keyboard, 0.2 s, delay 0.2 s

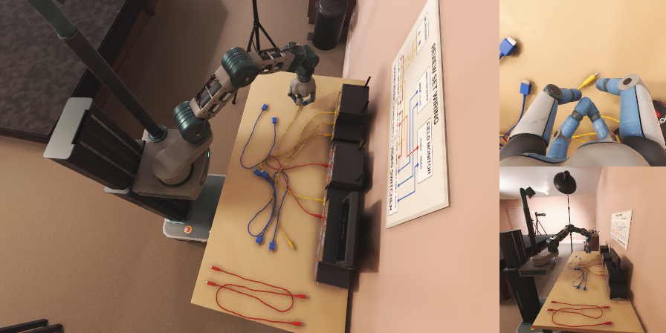R 142 1001 726, 0 100 -3, 93 -1 -37, 13, tips 0 -16 157, 44 0 157, 0 16 157, 8 0 143. Base. Camera 1064, -9 92 38, 100 10 0

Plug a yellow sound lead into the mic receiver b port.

> a2 f11 w2 e1 x1
